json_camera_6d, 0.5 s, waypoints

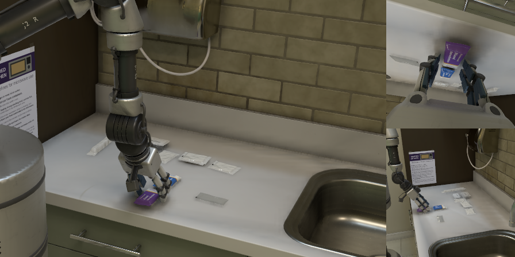R -104 151 1628, 17 60 79, -92 -18 34, 58. Camera 768, 5 -93 -36
{"arm": {"position": [-0.104, 0.151, 1.628], "rotation": [-0.346, 0.782, -0.519, -0.923, -0.184, 0.339], "gripper": 0.058}}

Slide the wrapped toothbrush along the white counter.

{"arm": {"position": [-0.107, 0.101, 1.627], "rotation": [-0.337, 0.795, -0.505, -0.926, -0.183, 0.331], "gripper": 0.053}}
